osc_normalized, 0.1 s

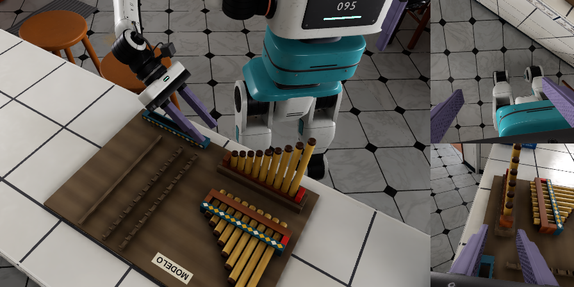R 328 -372 1014, 53 60 -60, 76 -65 1, 46. L 289 98 1200, 0 0 -100, 0 -100 0, 128. Base. Camera 894 -470 1668, -62 14 -77, 17 98 4

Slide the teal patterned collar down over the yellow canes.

[-0.113, -0.091, -0.041, -0.088, 0.072, -0.002, 0.28, 0.000, 0.000, 0.000, 0.000, 0.000, 0.000, -1.00, 0.000, 0.000, 0.000]
